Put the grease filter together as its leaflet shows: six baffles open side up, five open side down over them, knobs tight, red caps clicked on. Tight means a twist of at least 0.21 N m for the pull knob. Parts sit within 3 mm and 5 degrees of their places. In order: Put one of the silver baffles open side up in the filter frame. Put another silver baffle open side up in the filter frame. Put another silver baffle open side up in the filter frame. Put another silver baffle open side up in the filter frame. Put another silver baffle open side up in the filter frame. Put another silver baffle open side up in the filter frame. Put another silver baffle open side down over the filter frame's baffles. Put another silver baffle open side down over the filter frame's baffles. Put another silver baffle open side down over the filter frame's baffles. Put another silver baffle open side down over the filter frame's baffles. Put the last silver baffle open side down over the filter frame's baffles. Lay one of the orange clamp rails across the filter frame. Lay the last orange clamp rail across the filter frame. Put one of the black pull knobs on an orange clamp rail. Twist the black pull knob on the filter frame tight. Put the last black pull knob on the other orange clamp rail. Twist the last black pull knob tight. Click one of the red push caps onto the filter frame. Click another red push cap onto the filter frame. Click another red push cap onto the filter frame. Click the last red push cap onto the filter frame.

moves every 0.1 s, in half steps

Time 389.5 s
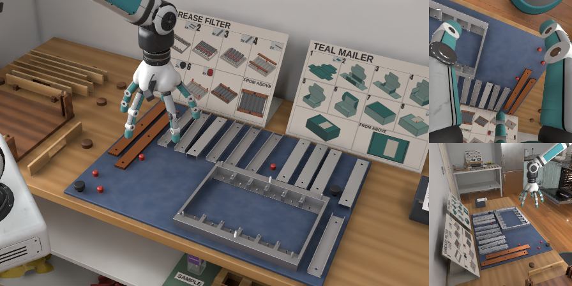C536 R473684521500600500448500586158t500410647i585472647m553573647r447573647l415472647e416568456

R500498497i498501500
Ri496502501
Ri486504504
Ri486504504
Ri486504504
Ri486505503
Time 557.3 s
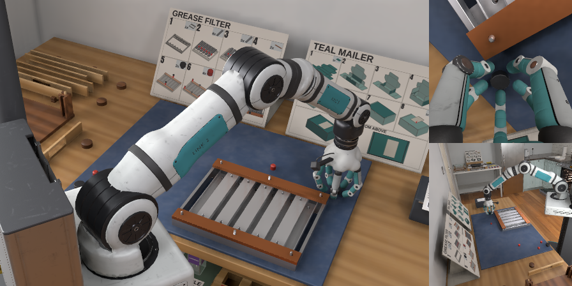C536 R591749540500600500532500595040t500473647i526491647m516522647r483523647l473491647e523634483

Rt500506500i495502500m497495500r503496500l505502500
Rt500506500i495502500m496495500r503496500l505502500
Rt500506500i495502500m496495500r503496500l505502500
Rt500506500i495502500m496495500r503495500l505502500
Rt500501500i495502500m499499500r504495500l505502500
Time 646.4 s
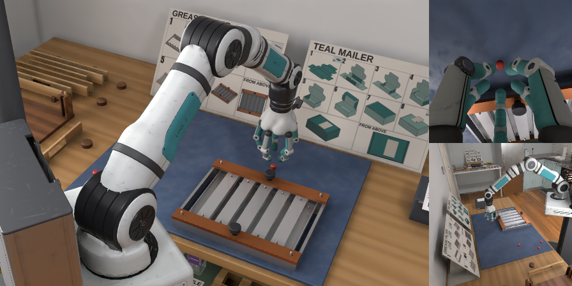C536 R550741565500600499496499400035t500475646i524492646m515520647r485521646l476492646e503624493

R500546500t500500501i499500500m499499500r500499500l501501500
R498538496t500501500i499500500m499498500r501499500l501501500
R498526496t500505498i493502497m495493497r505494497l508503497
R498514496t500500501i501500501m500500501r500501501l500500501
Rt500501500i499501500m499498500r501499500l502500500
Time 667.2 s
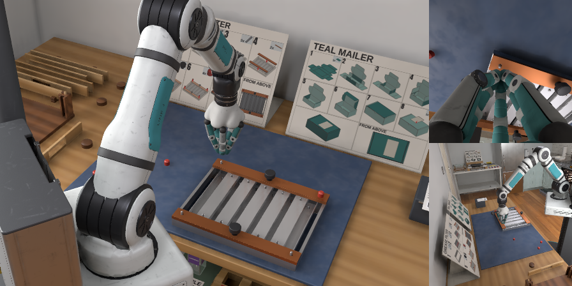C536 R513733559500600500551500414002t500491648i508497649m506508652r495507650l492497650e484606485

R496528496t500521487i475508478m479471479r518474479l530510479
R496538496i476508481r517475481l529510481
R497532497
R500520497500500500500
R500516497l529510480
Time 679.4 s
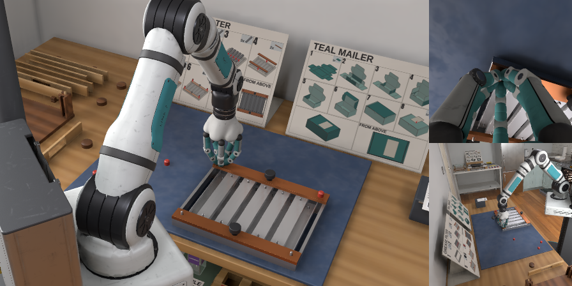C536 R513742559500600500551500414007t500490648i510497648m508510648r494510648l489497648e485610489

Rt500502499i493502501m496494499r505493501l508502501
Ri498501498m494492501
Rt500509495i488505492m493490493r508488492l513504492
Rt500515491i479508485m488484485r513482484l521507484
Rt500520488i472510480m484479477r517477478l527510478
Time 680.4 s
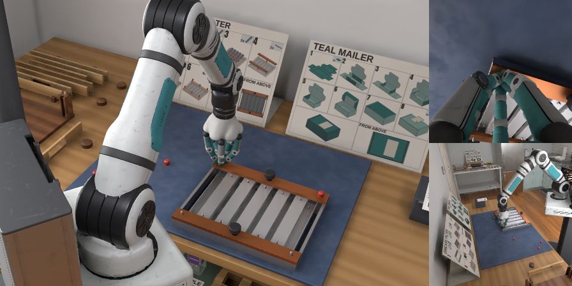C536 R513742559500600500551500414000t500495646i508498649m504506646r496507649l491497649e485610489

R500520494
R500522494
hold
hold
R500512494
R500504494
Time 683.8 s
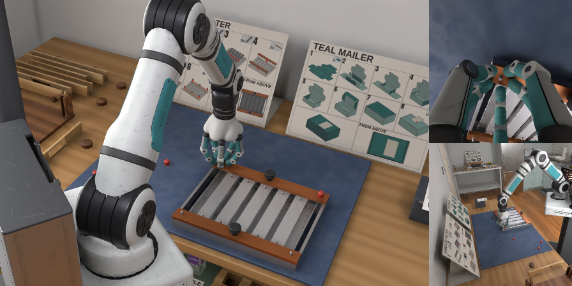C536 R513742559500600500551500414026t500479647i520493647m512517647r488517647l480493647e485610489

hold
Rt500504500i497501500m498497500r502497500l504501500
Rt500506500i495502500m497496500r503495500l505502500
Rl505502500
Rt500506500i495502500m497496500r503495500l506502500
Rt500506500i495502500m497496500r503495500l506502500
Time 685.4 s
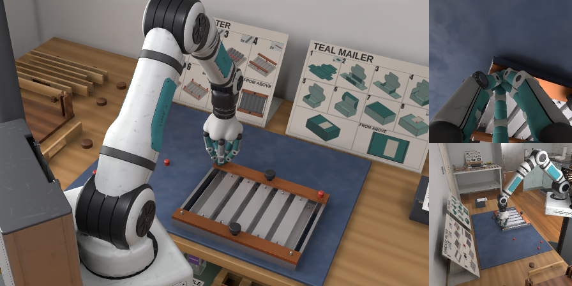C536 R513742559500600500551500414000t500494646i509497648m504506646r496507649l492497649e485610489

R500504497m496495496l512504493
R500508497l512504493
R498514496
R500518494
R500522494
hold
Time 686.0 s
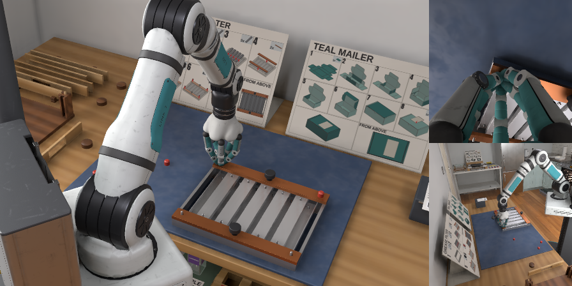C536 R513742559500600500551500414000t500494646i511497648m504507646r495508649l491498649e486611489

hold
R500512494
R500504494
R500498494
R500494494
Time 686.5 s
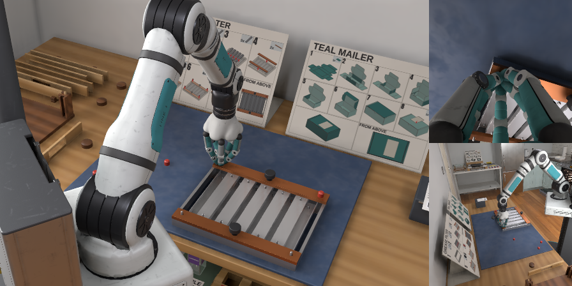C536 R513742559500600500551500414000t500494646i511497648m505507646r495508649l490498650e485610489

Rr507489493
hold
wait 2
Rt500501498i493502495m498498497r504494494l508502494
Rt500492500i502499497m503505499r498503497l497498497
Rt500487500i508497498m507510500r492510499l491496497
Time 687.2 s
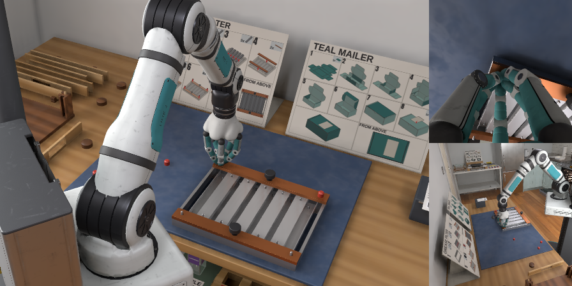C536 R513742559500600500551500414003t500492646i512496648m505507645r493509648l489497649e485610489

Rt500487501i508497499m507510501r494508498l491497498
Rl493498499
hold
hold
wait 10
R500500497
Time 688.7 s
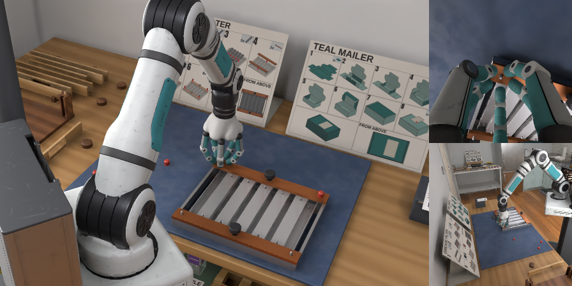C536 R513742559500600500551500414026t500479647i520494647m512517646r487517646l480494647e485610489

R500504497
hold
hold
hold
Rt500504500i496501500m498498500r502498500l504501500
Rt500506500i495502500m497496500r503497500l505501500
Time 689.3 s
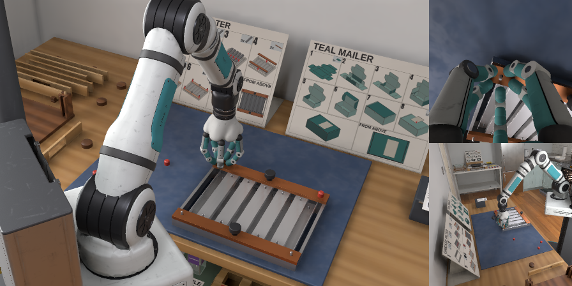C536 R513742559500600500551500414026t500480647i520494647m512517646r488517646l481494647e485610489

Ri495502500r503497500l505502500
Rt500506500i494502500m497496500r503496500l505502500
Rt500506500i494502500m497496500r503496500l505502500
Ri494502499m497496500r503496500l506502499
Rt500506499i494502499m497496500r503496500l506502499
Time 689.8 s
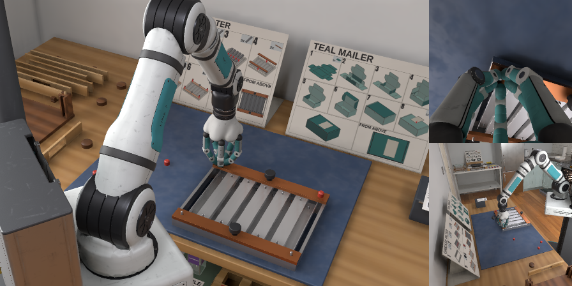C536 R513742559500600500551500414011t500489647i512497647m508512647r492512647l488496647e485610489

Rt500506499i493502500m497496500r503496500l506501499
Rt500502499i493502501m497495500r503495500l506501500
Ri495502501m496494499r504494499l508502501
Ri499500498m495492501r505493501
Rt500506497i491503495m494491497r506491497l510503496
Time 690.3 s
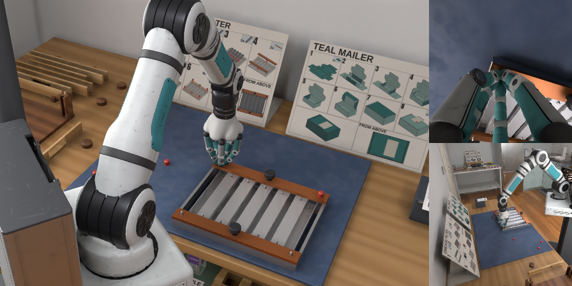C536 R513742559500600500551500414007t500489648i509496650m507509650r494510650l491497651e485610489

Rt500513493i482507488m490486487r510486488l516505486
Rt500519489i474509482m485480479r515480479l524508479
Rt500518489i473508481m485481479r513481480l524509479
R498504496t500511493i479507486m489487487r510486487l518506486
R498510496t500507496i485505491m493492493r506491493l512504492
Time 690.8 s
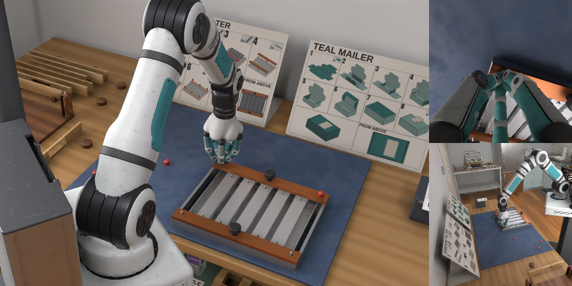C536 R513742559500600500551500414000t500494645i508498649m504506646r496507646l492498647e485610489

R498514496t500504498i489503494m496495496r504494496l509503494
R498518496r504494496
R500520494m496494496
R498520493
R498520493
hold
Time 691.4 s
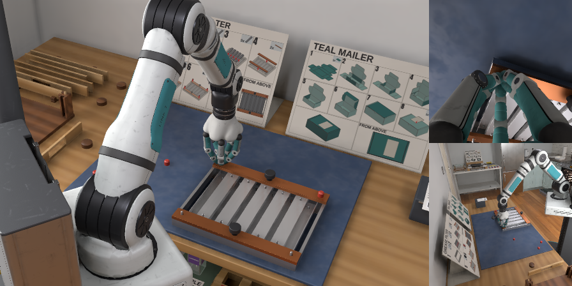C536 R513742559500600501551501414000t500494645i508499649m504507646r495508647l490497648e485611489

hold
R498512493i488502494
R498502493
R500498494
R498494493
hold
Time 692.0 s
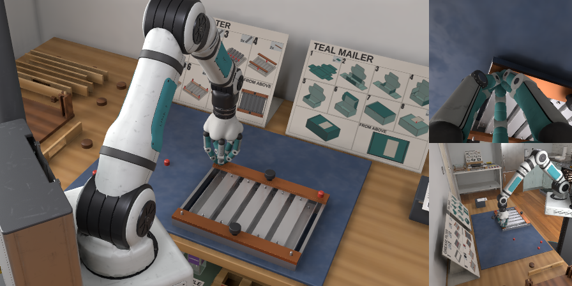C536 R513742559500600500551500414000t500494646i509498650m505506646r494508647l489497648e485610489

hold
R500498497
hold
Rt500503499i492503493m496496497r505494496l510503495
Rt500501500i497502496m499499500r502497499l505501498
Rt500497500i501501497m501502500r500501499l501500498
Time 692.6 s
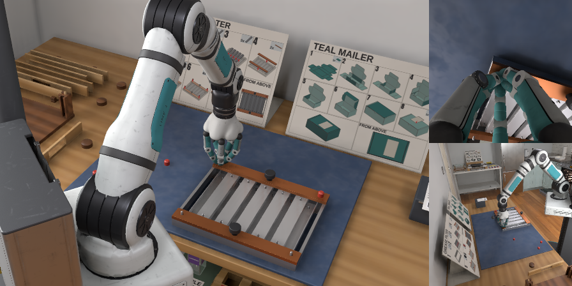C536 R513742559500600500551500414002t500493646i511496649m505507647r493509648l488497649e485610489

Rt500493500i503500498m503505500r498503499l499499498
Rt500490501i504499498m505507500r497505499l496498498
Rt500488501i506498498m506509500r495507499l493498498
Rt500491501i507498499l493498499
hold
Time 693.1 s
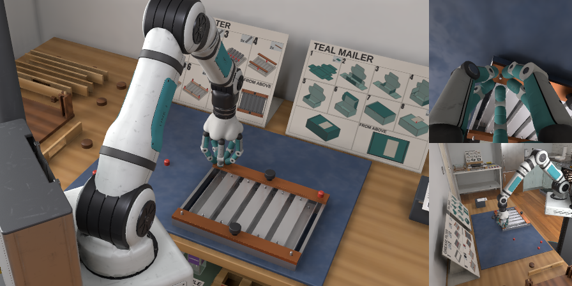C536 R513742559500600500551500414024t500480647i519494647m512516646r488516646l481494646e485610489

Rt500498500
Ri501500500
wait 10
R499500499
R499504499
hold
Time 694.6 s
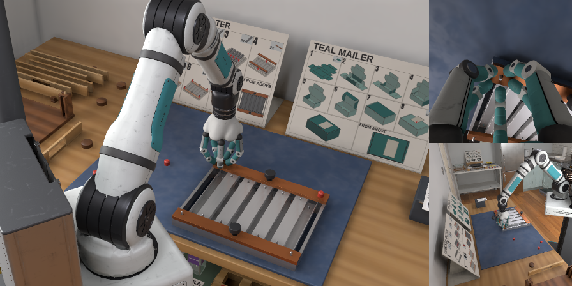C536 R513743559500600500551500414026t500479647i520493647m512517646r488517647l480494646e485610489

hold
hold
hold
R500496497
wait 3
Rt500504500i497501500m498498500r502497500l503501500
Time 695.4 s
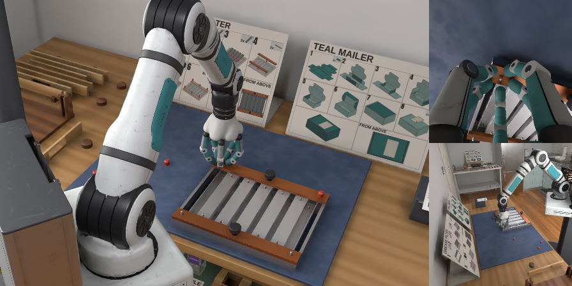C536 R513742559500600500551500414026t500479647i520493647m512517646r488517647l480494646e485610489

Rt500505500i495502500m497496500r503496500l504501500
Rt500505500l505501500
Rt500505500i495502500m497496500r503496500l505501500
Rt500505500i495502500m497496500r503496500l505501500
Rt500505500i495502500m497496500r503496500l505502500
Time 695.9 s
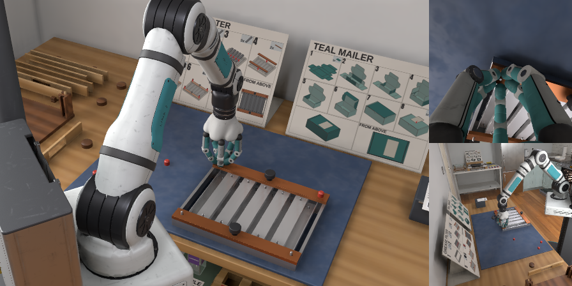C536 R513742559500600500551500414012t500487647i513496647m508512647r492511647l486495647e485610489

Rt500505500i494502500m497496500r503496500l505502500
Rt500506500i494502500m497495500r503495500l505502500
Rt500506499i493502500m497495499r504495499l506502499
Rt500506499i491502501m495493501r505493501l508502501
Rt500504498m495493501l509503501
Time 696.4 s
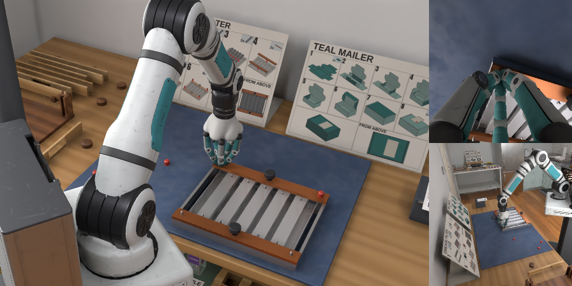C536 R513742559500600500551500414005t500491648i508497651m506509650r493509651l489497650e485610489

Rt500508495i490504492m494491493r507491493l510503493
Ri489505490m493491490r507491490l511503490
R498502496t500508496i488504489m494492490r506492491
Rt500505497i490503492m495494493r505493493l508503493
R498494496t500502499i495502495m497497497r503496497l505502497
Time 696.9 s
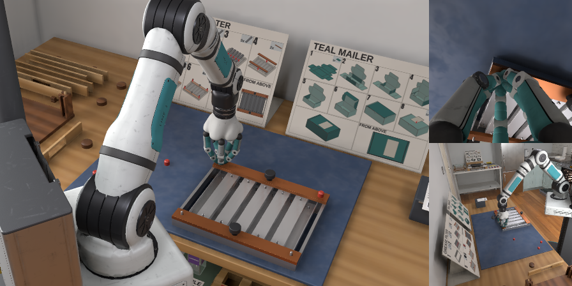C536 R513742559500600500551500414000t500494646i510497649m505507646r495507647l490497647e485610489

R500484494t500499501i498500499m500499501r501499500l503500500
R496470496t500495500i500499498m501501500r499501499l500500499
R487456499t500492500i501499498m502503499r498503499l498499498
R462458505t500490500i504498498m504505499r496505499l496498498
R427476511t500488500i507498498m505508499r495507499l493497498
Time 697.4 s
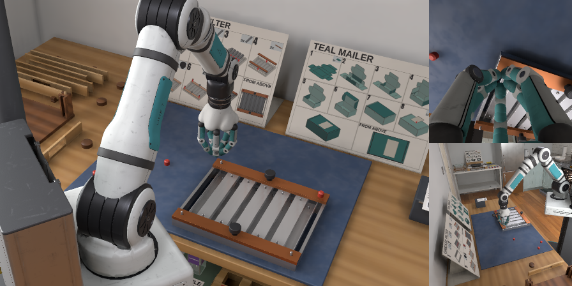C536 R507734560500600500551500414013t500485646i514495647m508511647r492512647l486496647e482607486

R401490515t500490501i509497499m506509500r494508500l491497500
R394496516t500494500
R396498515
R400498513t500499500
R415502511
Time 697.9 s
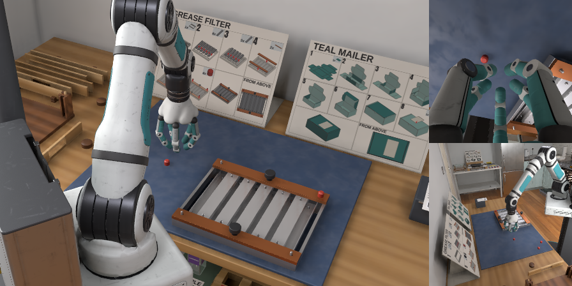C536 R480734564500600500551499414030t500477647i522493647m514519647r486519647l478493647e471605487

R441512508
R468514502
R489506500
R499500499
hold
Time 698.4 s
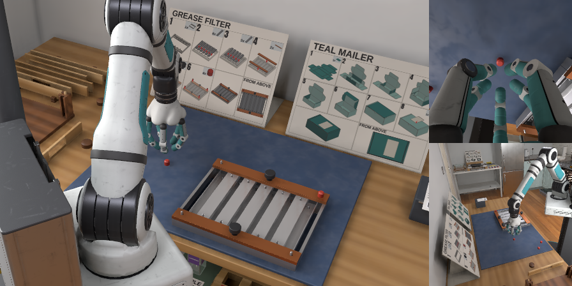C536 R474736565500600500551500414030t500477647i522493647m514519647r486519647l478493647e468606489

hold
R500522500
R500546500
R499556499
R499548499
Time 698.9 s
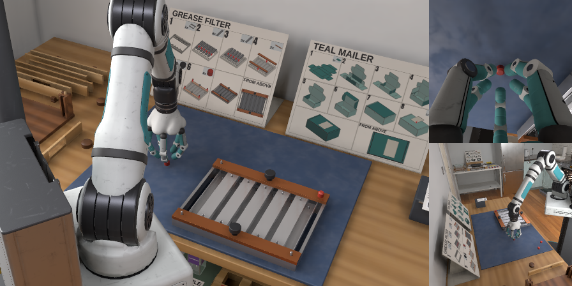C536 R474745566500600499551499414030t500477647i522493647m514519647r486519647l478493647e468610493

R500536497
R500526497
R500514497
hold
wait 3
R499496499
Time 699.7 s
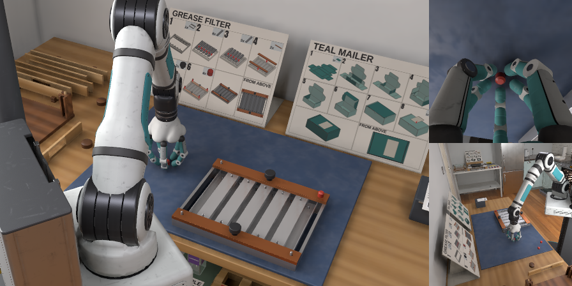C536 R474750566500600500551500414030t500477647i522493647m514519647r486519647l478493647e468613496

hold
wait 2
Rt500504500i497501500m498497500r503496500l504501500
Rt500505500i495502500m497496500r504495500l506502500
Rt500505500m497496500
Rt500505500i495502500m497496500r504495499l506502499
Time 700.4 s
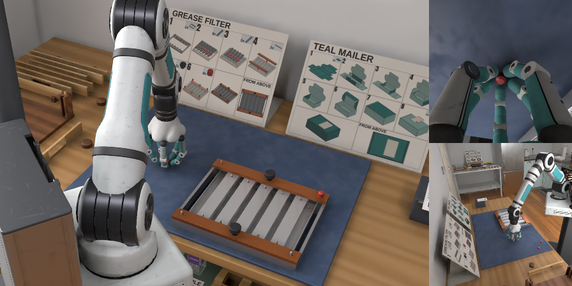C536 R474750566500600500551500414022t500482647i519494647m511516647r489515647l482494647e468613496

Rt500505500i495502500m497496500r504495499l506502499
Rt500505500i495501500m497496500r503495500l506502500
Rt500506500i494502500m497495500r503496500l505502500
Rt500500499i499500499m498497499r500500499l501500499
Rt500507496i491503494m494492494r506492494l509503494
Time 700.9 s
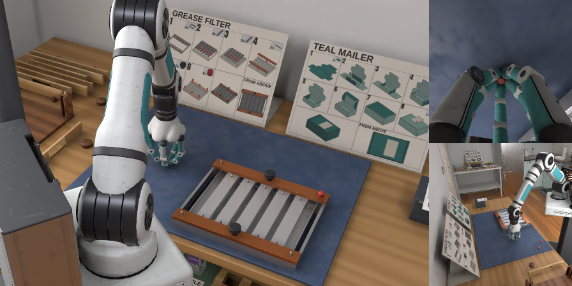C536 R474750566500600500551500414013t500486648i515496648m509512648r492512648l487496648e468613496

Rt500513492i483505488m489486488r511485488l517505488
Rt500515491i480506487m488484487r512483487l520506487
Rt500512493i485505491m491487491r510486490l516505490
hold
R500492497
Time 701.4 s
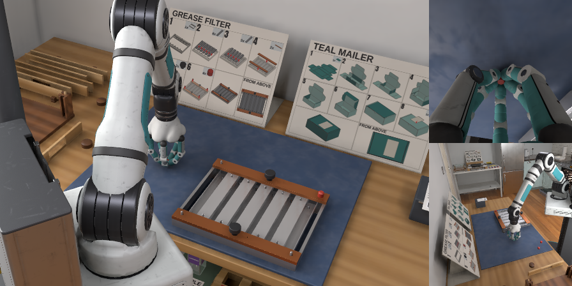C536 R474750566500600500551500414011t500487646i513496646m508511646r493510646l488496646e468613496

R500482497
R500466497
R500448497
R507434496
R520426494
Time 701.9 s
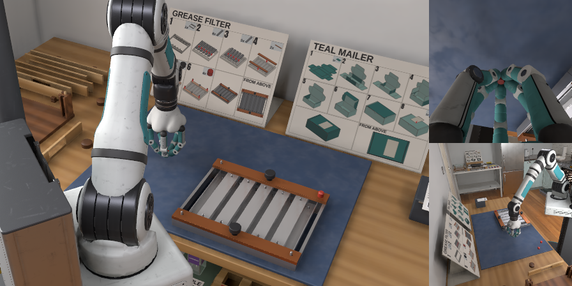C536 R474740566500600500551500414011t500487646i513496646m508511646r493510646l488496646e468608491

R545438490
R575466485
R596490483
R601498480
R598498480
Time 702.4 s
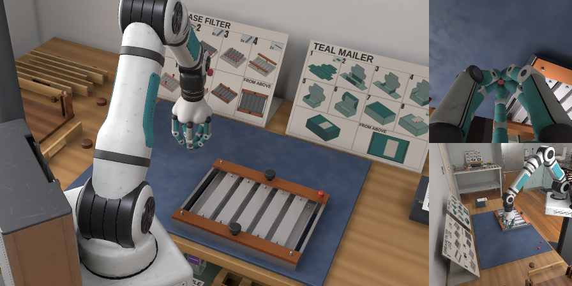C536 R494732562499600500551500414011t500487646i513496646m508511646r493510646l488496646e476605485

R593498480i486505492r509486490
R579498483
R559498487
R535498492
R514498494
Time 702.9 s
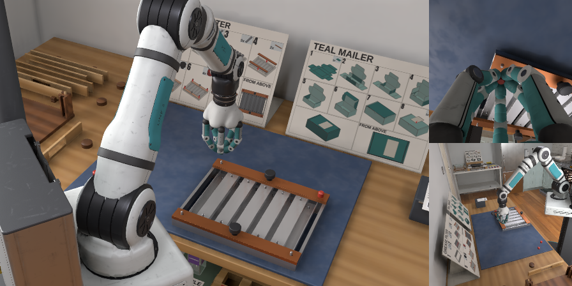C536 R513732559499600500551500414011t500487646i513496646m508511646r493510646l488496646e484606484

hold
hold
R499498499
R499510499
R496528499
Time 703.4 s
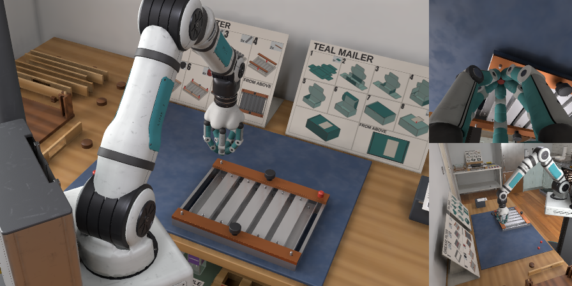C536 R513734559500600500551500414011t500487646i513496646m508511646r493510646l488496646e484606485

R496538499
R499532499
R500522497
R500514497
R498510496
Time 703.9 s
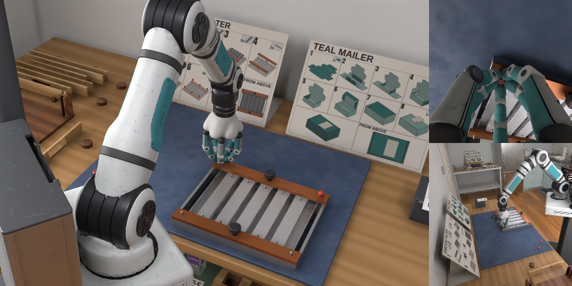C536 R513741559500600500551500414011t500487646i513496646m508511646r493510646l488496646e485610488

hold
hold
hold
R499502499
R499508499
R500512497
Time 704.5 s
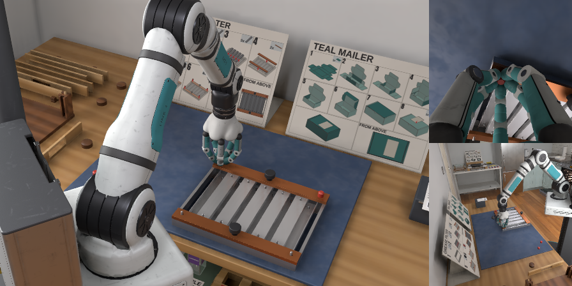C536 R513742559500600500551500414010t500487646i513496646m508511646r493510646l488496646e485610489

R500514497t500513492i484505490m489486489r511484488l517505489
Rt500515491i482506489m487484487r512483487l519505488
R500512497t500516490i480506487m486482485r513481485l521506486
hold
Rm487482486
hold
R500506497
R500500497
